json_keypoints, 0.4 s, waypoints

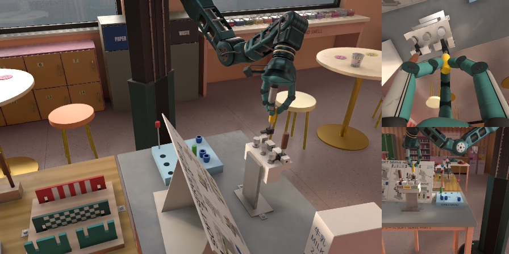R 548 -268 324, -2 0 -100, -5 100 0, 12, tips 0 -13 152, 12 7 152, -14 8 152. Base. Camera 750 -1090 750, -44 74 -52, 86 51 0
{"arm": {"points": [550.6, -267.7, 444.3, 549.3, -283.5, 324.3, 547.6, -251.9, 324.4], "thumb": [0.0, -12.9, 152.0], "index": [11.8, 6.8, 151.6], "middle": [-13.7, 7.9, 152.1]}, "base": [0.0, 0.0, 0.000]}

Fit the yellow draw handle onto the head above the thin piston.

{"arm": {"points": [590.4, -277.4, 426.9, 590.4, -293.1, 306.9, 589.0, -261.5, 306.9], "thumb": [0.0, 8.9, 139.1], "index": [-14.1, -8.1, 132.7], "middle": [14.3, -10.1, 131.0]}, "base": [-0.3, 0.0, 0.000]}
